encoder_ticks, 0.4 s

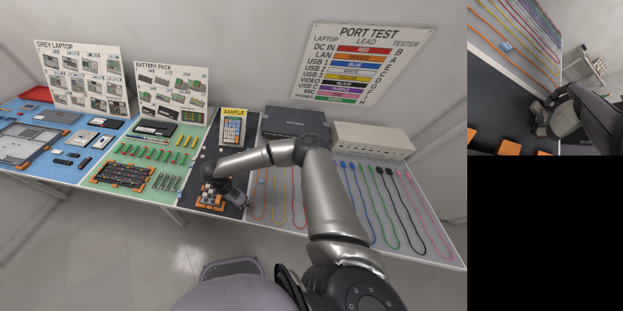R joints 91 21 63 103 -77 -97 -153, 352 -62 7, 0 0 -100, -60 -80 0, 11, tips 14 22 91, 14 56 92, 6 37 62, -9 34 55. Torso joints 746. Base. Head -8 52. Camera 125 -12 612, 61 -9 -79, -14 -99 0
3089,2282,2767,3220,1173,944,308,11,14,22,91,14,56,92,6,37,62,-9,34,55,746,0,0,2048,1957,2640

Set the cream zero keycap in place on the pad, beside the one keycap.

3084,2278,2764,3214,1170,949,307,4,14,27,91,16,48,92,6,37,62,-9,34,55,746,0,0,2048,1957,2640
